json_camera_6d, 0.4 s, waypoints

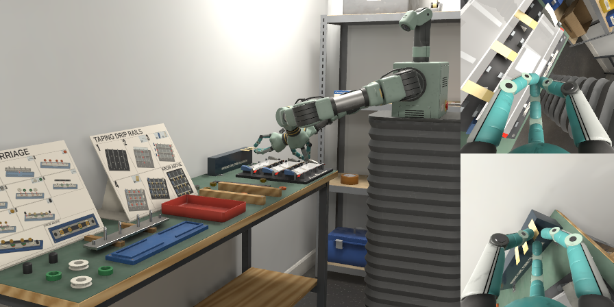R 131 -24 2899, -83 27 49, 30 95 -1, 15, tips 0 -15 146, 14 8 146, -14 8 146. L 325 20 2597, 40 72 57, 63 -67 39, 1, tips 0 9 146, 11 2 147, 0 -5 145. Base. Camera 505, 0 -99 -16
{"right": {"position": [0.131, -0.024, 2.899], "rotation": [0.473, -0.137, 0.870, 0.303, 0.953, -0.014], "gripper": 0.015, "thumb": [0.000, -0.015, 0.146], "index": [0.014, 0.008, 0.146], "middle": [-0.014, 0.008, 0.146]}, "left": {"position": [0.325, 0.020, 2.597], "rotation": [-0.662, -0.205, 0.721, 0.634, -0.666, 0.393], "gripper": 0.001, "thumb": [0.000, 0.009, 0.146], "index": [0.011, 0.002, 0.147], "middle": [0.000, -0.005, 0.145]}, "base": [0.000, 0.000, 0.000]}

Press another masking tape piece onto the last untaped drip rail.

{"right": {"position": [0.127, -0.024, 2.902], "rotation": [0.473, -0.137, 0.871, 0.303, 0.953, -0.014], "gripper": 0.002, "thumb": [0.000, -0.008, 0.146], "index": [0.007, 0.004, 0.146], "middle": [-0.007, 0.005, 0.146]}, "left": {"position": [0.325, 0.019, 2.597], "rotation": [-0.662, -0.205, 0.721, 0.634, -0.666, 0.393], "gripper": 0.000, "thumb": [0.000, 0.007, 0.145], "index": [0.007, 0.003, 0.145], "middle": [0.000, -0.003, 0.145]}, "base": [0.000, 0.000, 0.000]}
